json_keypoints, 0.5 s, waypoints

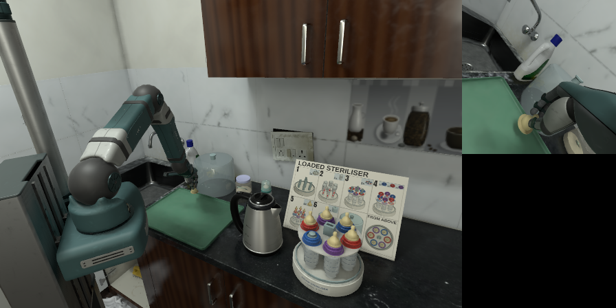R 402 524 102, 9 13 -99, 56 81 16, 4, tips 16 37 125, 24 57 125, 7 56 126. Base. Camera 164 -662 752, 33 86 -38, 92 -38 -7
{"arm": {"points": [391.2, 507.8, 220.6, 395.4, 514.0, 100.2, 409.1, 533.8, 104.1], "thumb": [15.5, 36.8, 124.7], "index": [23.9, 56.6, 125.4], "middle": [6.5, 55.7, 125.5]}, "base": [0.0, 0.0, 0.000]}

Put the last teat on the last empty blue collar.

{"arm": {"points": [452.3, 360.4, 334.0, 459.2, 366.1, 214.0, 474.1, 379.0, 217.1], "thumb": [15.5, 40.1, 123.8], "index": [23.5, 55.8, 125.1], "middle": [6.3, 53.0, 124.8]}}
